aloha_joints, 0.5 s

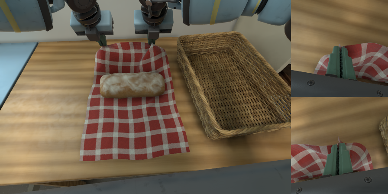R joints 132 17 -102 77 -99 75 -113, 664 -81 121, 39 -4 -92, -8 -100 1, 3. L joints 135 19 -107 77 86 -66 56, 674 96 122, 40 -4 -91, -8 -100 1, 2. Torso joints 350. Base. Camera 204 -8 438, 56 -6 -83, -11 -99 0
[2.360, 0.339, -1.870, 1.349, 1.507, -1.161, 0.976, 0.02, 2.305, 0.289, -1.778, 1.340, -1.734, 1.301, -1.969, 0.02, 0.350, 0.000, 0.000, 0.000]

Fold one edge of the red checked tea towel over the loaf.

[2.505, 0.534, -1.887, 1.912, 1.378, -1.217, 1.355, 0.05, 2.427, 0.411, -1.788, 1.863, -1.813, 1.391, -1.576, 0.00, 0.352, 0.000, 0.000, 0.000]
